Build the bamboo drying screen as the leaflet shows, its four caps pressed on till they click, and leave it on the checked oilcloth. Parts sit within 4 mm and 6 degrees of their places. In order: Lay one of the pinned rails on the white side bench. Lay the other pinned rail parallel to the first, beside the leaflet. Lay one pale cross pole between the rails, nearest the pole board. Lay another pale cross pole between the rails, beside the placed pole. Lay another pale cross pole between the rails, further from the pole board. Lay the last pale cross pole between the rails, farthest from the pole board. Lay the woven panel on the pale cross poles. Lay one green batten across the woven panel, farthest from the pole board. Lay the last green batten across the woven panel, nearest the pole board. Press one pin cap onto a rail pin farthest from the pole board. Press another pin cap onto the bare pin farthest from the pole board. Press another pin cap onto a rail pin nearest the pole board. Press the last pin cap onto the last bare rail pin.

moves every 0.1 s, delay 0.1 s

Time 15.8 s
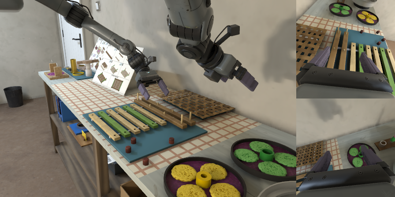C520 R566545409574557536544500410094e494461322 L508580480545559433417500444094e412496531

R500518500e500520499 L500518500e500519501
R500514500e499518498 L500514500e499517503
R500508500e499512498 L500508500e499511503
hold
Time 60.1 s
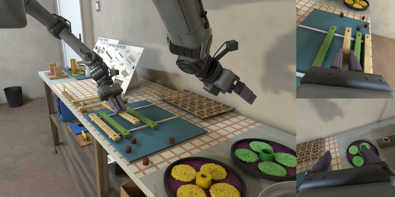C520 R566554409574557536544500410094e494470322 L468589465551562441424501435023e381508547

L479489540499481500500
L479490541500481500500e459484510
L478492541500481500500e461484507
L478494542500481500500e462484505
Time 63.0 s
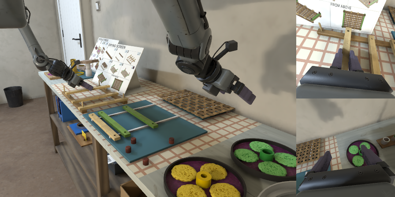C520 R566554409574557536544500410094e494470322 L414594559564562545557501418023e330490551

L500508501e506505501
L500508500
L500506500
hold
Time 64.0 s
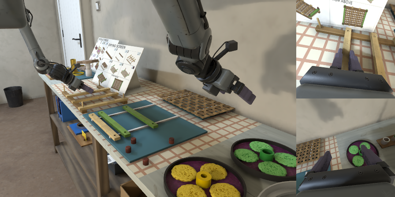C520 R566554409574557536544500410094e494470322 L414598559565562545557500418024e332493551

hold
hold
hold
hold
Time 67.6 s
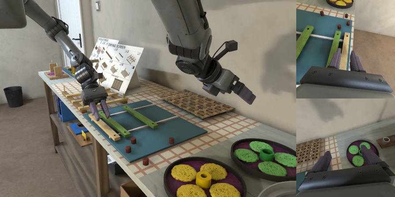C520 R566554409574557536544500410094e494470322 L454590447543563435417500444031e381512544

L500516499
L500518499e505506494
L500516499
L501509501
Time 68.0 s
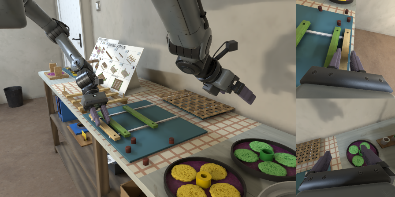C520 R566554409574557536544500410094e494470322 L454596446543563435417500445031e382514543

hold
L500500500
L500500500500500500469
hold
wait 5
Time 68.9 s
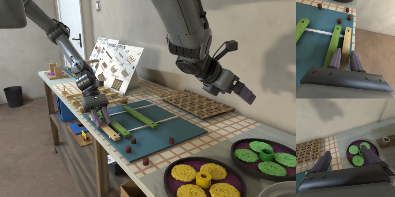C520 R566554409574557536544500410094e494470322 L454598446543563435417500444031e383515542

hold
hold
hold
L499489501500499500500
L498479505500498500500
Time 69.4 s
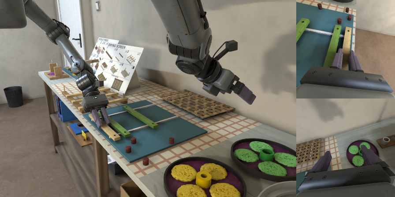C520 R566554409574557536544500410094e494470322 L454598446543563435417500444023e383515542

L494477519500493500500
L488481533500488500500
L483484543500485500500
L482486548500483500500
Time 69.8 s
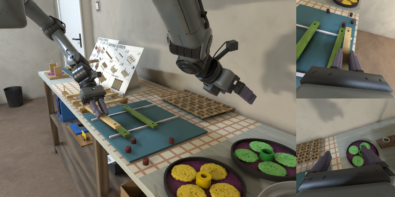C520 R566553409574557536544500410094e494470322 L451589454549563440423500436023e374509548

L482489551500483500500
L481493552500483500500
L480495552500482499500
L480497551500482499500
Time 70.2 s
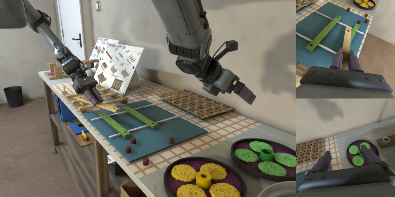C520 R566554409574557536544500410094e494470322 L443584476563564455442500419023e353500553

L480497552500483500500e468475502
L481497552500483500500
L480497552500483500500
L479498552500483500500
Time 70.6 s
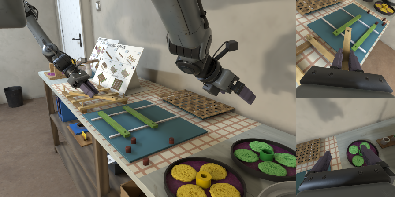C520 R566553409574557536544501410094e494470322 L434582499573563473465500406023e338489554

L479497553500483500500
L479497553500483500500
L479497552501482500500
L478498552501482500500
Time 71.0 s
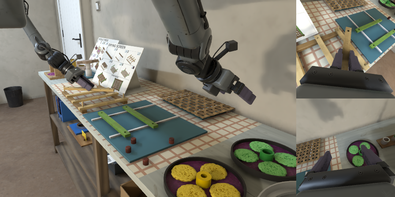C520 R566554409574557536544500410094e494470322 L425581522577563492490499400023e327480552

L478497553500483500500
L478497553500483500500
L478498553500482500500
L478500551500482500500
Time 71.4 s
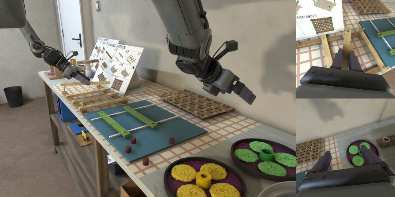C520 R566554409574557536544500410094e494470322 L415580546576563513517500401023e322473551

L478503551500483500500
L478507551501483500500
L480508546501484500500
L483509537500487500500
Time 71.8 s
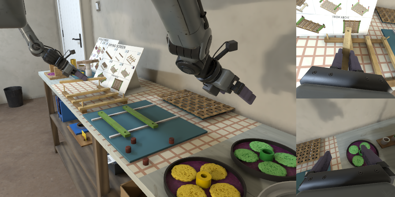C520 R566554409574557536544500410094e494470322 L405581568570563533542500409023e320471550

L488508528500490500500
L492507519500493500500
L496504509
hold
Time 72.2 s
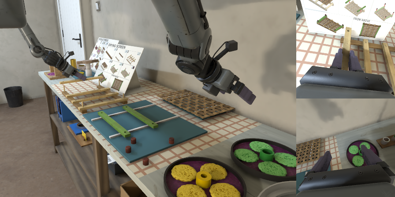C520 R566554409574557536544500410094e494470322 L400585581564563543556500417023e321473550

hold
hold
hold
L500504501
L500508501501500501500
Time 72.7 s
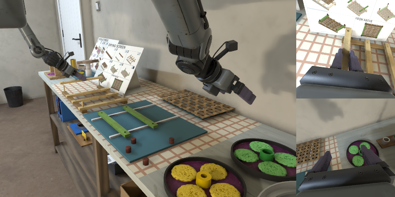C520 R566554409574557536544500410094e494470322 L399585582564563544556500417023e321473550

L500510500
L500509499
L500508500
L500507501
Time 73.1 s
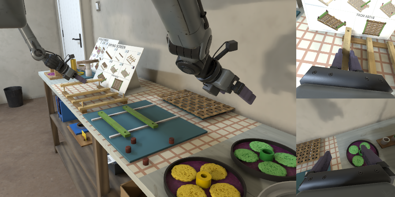C520 R566554409574557536544500410094e494470322 L399589582564563544556501417023e323476551

L500504500
hold
L500500500
hold
L500501500
L500508500
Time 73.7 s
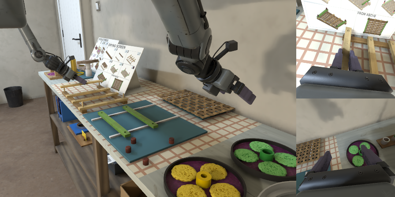C520 R566554409574557536544500410094e494470322 L399591582564563544556501417023e324478551

L500516500
L500517500e510514502
L500512500500500500510e509509502
L500506500500500500508
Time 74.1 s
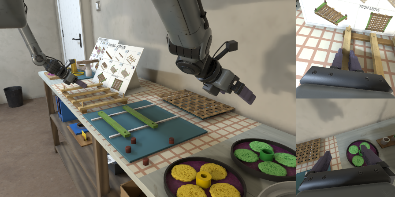C520 R566554409574557536544500410094e494470322 L399597582564563544556501417023e327482552

L499502500
hold
hold
hold
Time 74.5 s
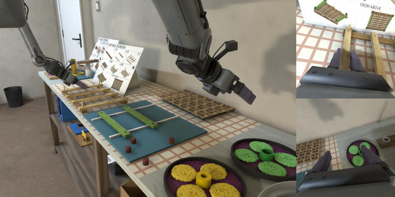C520 R566554409574557536544500410094e494470322 L399598582564563544556501417031e328483552

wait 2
R501501505500500500460 L501490499
R502503510500500500460 L505481497
R503506514500499500460 L518483492500500499500
R504508515 L533491485
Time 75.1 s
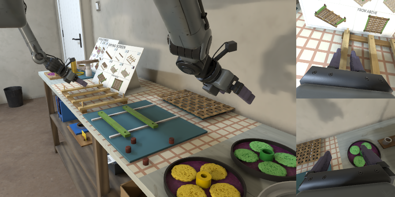C520 R566555412573557536544500410092e495470324 L401593581564563544556501417031e326480552

R506509517500499500460 L543497478
R506511520500499500460 L546498476500500499469
R505513523500499500460 L546498476
R505514525500499500460 L545499475501501499500
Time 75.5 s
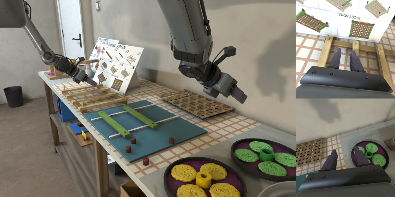C520 R568559420573558537545500411054e499473332 L419591572565562544556500417031e331484553

R506515526500499500460 L546499474
R506515525500499500461 L546499474e527519502
R506514526500499500500 L547498476e531518502
R507514526500498500500 L547499478500501499500e532518500
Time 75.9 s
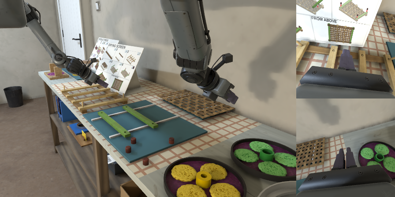C520 R571566431572558538546501411003e504477343 L439591561566562544555500417000e341493554

R507515526 L548499481
R506515525500499500500 L549499483
R505514526500499500500 L551498487501500499500
R506514525500499500500 L552498490
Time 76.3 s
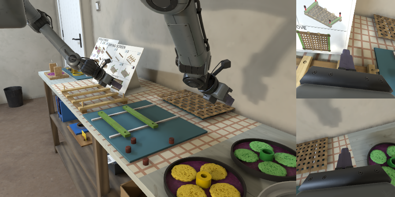C520 R574572443571558540548500413000e506482356 L461590553567560544555500416000e356501553

R506515525500499500500 L551500494500501499500
R506515526500499500500 L552499498
R506515527500498500500 L552499502
R506514526 L552499505501501499500
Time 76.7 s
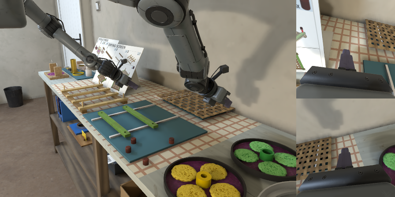C520 R577579454571558541550501413000e506489368 L484590551568559543554500416000e372508549

R506513523 L552499507
R505513523500499500500 L551500507
R505512520 L551499508
R504510518500499499500 L549500507500500499500
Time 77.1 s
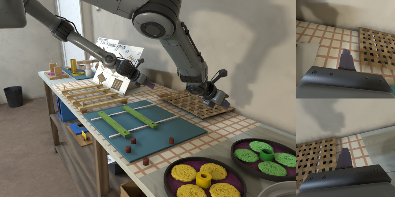C520 R579585465570558542552501414000e502495381 L507590554569558543553500415000e389511542

R504508515 L544500506
R503508513500499500500 L537501505500501500500
R502506510 L528499505
R501504507 L519499504
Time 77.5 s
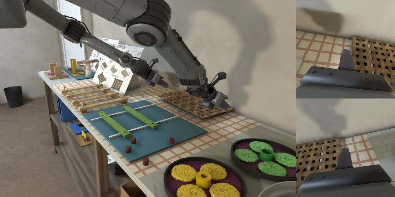C520 R581589471570557543553500415000e498501391 L526589557570558543553499415000e407513530

R500502503 L509500502
hold
hold
hold
hold
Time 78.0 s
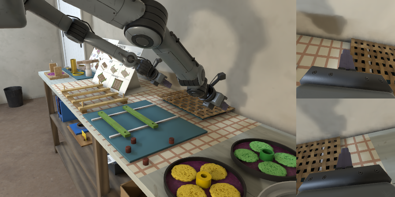C520 R581589473570557543553500415000e496502394 L529589557569558543553499415000e413512525

hold
R501500500
hold
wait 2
R500507501 L501507499501500499500
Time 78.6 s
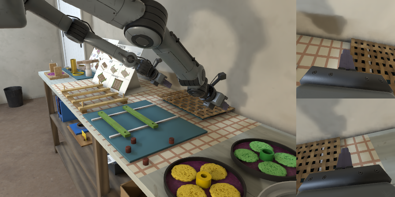C520 R581589472570557543553500415000e496503394 L529589557569558543553499415000e413512525

R500514502 L502514499
R498516502499500500500 L501516498
R498513503 L502512498
R498507505 L503507496
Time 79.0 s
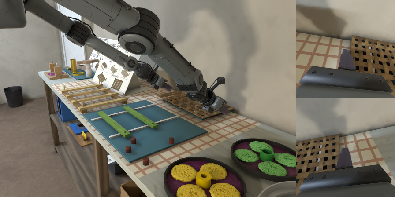C520 R581595473570558543553500415000e492507399 L530595557570557543553500415000e416514520

R497502506 L503502495
R497501506 L503500495
R496501506 L504500494
R497500504
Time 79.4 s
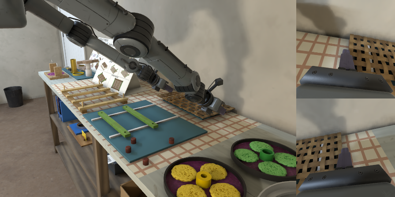C520 R580596476570557543553499415000e488510403 L531596555570557544553500415000e418515516

L502500496500501500500
L502500496
hold
R497498503 L501499496
R496490503 L500490496
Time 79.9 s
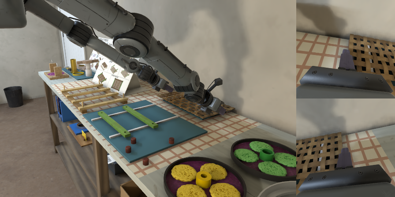C520 R580596476570557542552499415000e488510404 L531596555570557544553501415000e419515515

R493482503 L496482495
R480481500e527472469 L484481493
R464486496 L468486490
R453490493 L457490486
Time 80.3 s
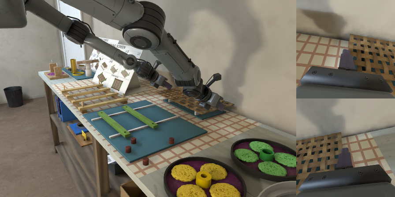C520 R577590475571557542552499415000e496502394 L528590554570557544553501415000e411513526

R451491493 L454491485
R452490493 L455490486499500499500
R452490494501498501500 L456490486
R451490493 L455490486
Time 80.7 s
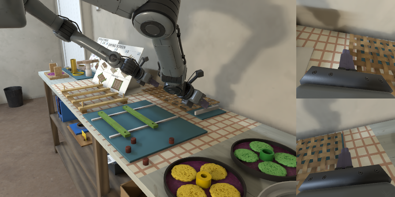C520 R557586471570557542552499415000e503495381 L508586549569557545554501416000e392511541

R451490493 L455490486e466487519
R452490494 L455491486
R452490494 L455490486
R451490493e502494496 L454490486
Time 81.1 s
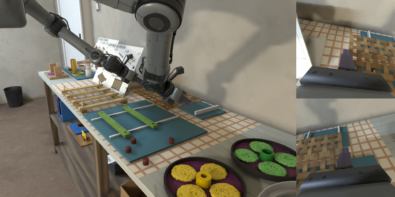C520 R538582466570558542553499415000e504492374 L488582545569557545554501416000e377506549

R451491494 L454491487499500500500
R451490497 L454491490
R451490500 L454491493
R450491503501498501500 L454491497
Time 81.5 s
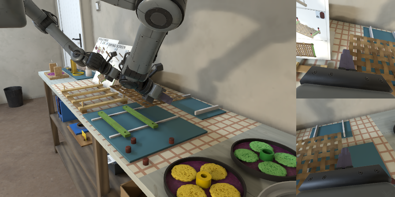C520 R518578463570558542553499415000e505491373 L467578541568557545555501416000e362501553

R450492507 L454492500
R451492511 L454492504499500499500
R451493514 L454493507
R452494518 L455494511
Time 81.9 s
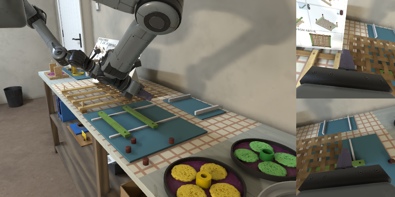C520 R497575464569558543554499416000e503493379 L447575542568557546555501416000e347495554

R453495522 L457495515
R455497526501498500500 L459497520
R458499530 L461500523
R460502533 L464503526499500499500
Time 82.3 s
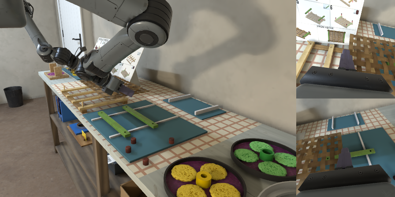C520 R478573472569558544554499416000e498502390 L427573550568557546555501417000e332484553

R462505534 L466505528
R464508536 L467508530
R465510537 L469511531
R467512538 L471514532
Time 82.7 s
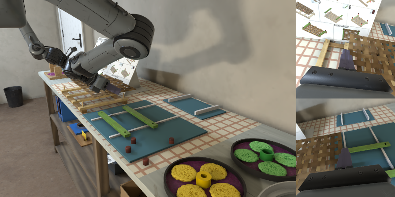C520 R463576486569557544554498416000e486512403 L412575563568557546556501417000e323475551

R470514538 L474515532
R474515535501498501500 L478515529
R478513531 L482515525
R483511524 L488513518
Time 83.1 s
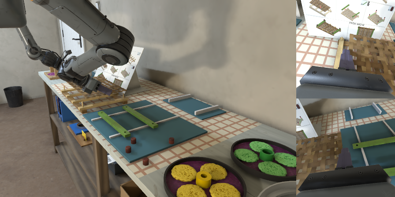C520 R451582501569557544555499416000e472518416 L400581578568557546555501417000e321473550

R488508518 L492509512
R493504511 L497505505499500500500
R496500505
hold
